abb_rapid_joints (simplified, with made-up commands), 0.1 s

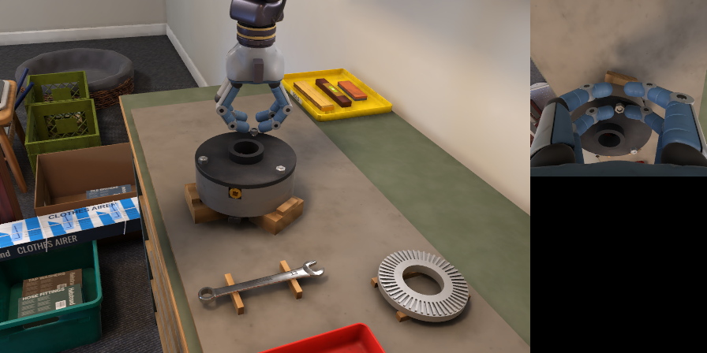R joints -28 33 84 0 64 41, 860 287 106, -1 0 -100, 97 -23 -1, 14, tips 18 -15 131, 18 15 130, -18 15 131, -18 -15 131. Torso joints 293. Base. Camera 617 -377 483, 31 77 -56, 94 -35 4
MoveAbsJ [-27.5,32.8,83.6,0.5,63.9,40.8], v10, fine, tool0;
g_MoveTo 13.7;
Set_thumb [18.4,-14.9,130.7];
Set_index [18.4,14.8,130.4];
Set_middle [-18.4,15.4,130.7];
Set_ring [-18.4,-14.9,130.6];
Set_torso [293.1];
Set_base [0.0,0.0,0.0];

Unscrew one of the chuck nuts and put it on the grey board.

MoveAbsJ [-26.9,33.5,82.3,0.2,64.6,68.3], v60, fine, tool0;
g_MoveTo 14.0;
Set_thumb [18.4,-14.4,130.8];
Set_index [18.4,14.7,130.5];
Set_middle [-18.4,15.6,131.0];
Set_ring [-18.4,-14.7,130.6];
